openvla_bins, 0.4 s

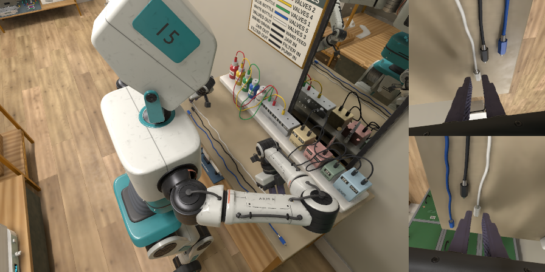R 296 275 928, 29 90 32, 87 -39 30, 20. L -61 -205 1316, -28 12 95, -87 39 -30, 20. Base. Camera 942, -1 -63 -78

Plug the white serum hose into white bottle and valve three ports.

133 147 137 128 124 126 41 122 132 148 126 127 126 41 128 128 128
